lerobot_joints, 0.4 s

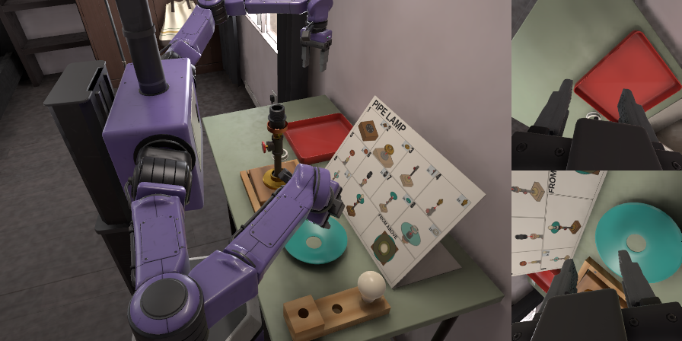R joints 162 86 16 139 -73 -61 109, 422 -212 905, 37 41 -83, -56 -61 -56, 53. L joints 135 58 49 86 77 110 -152, 530 391 992, 0 0 -100, 69 -73 0, 59. Torso joints 665. Base. Camera 210 -781 1545, 6 76 -65, 99 -12 -5
{"right_j1.pos": 162.4, "right_j2.pos": 85.5, "right_j3.pos": 16.2, "right_j4.pos": 138.5, "right_j5.pos": -73.3, "right_j6.pos": -60.7, "right_j7.pos": 109.2, "right_grip.pos": 57, "left_j1.pos": 134.8, "left_j2.pos": 58.0, "left_j3.pos": 48.8, "left_j4.pos": 86.5, "left_j5.pos": 76.6, "left_j6.pos": 109.8, "left_j7.pos": -151.8, "left_grip.pos": 63, "t1.pos": 664.9, "forward.pos": 0.0, "left.pos": 0.0, "turn_left.pos": 0.0}

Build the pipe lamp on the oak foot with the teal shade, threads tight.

{"right_j1.pos": 147.5, "right_j2.pos": 115.7, "right_j3.pos": 28.0, "right_j4.pos": 140.3, "right_j5.pos": -75.3, "right_j6.pos": -76.9, "right_j7.pos": 92.1, "right_grip.pos": 57, "left_j1.pos": 134.8, "left_j2.pos": 58.0, "left_j3.pos": 48.8, "left_j4.pos": 86.5, "left_j5.pos": 76.5, "left_j6.pos": 109.8, "left_j7.pos": -151.8, "left_grip.pos": 63, "t1.pos": 665.1, "forward.pos": 0.1, "left.pos": 0.0, "turn_left.pos": 0.0}
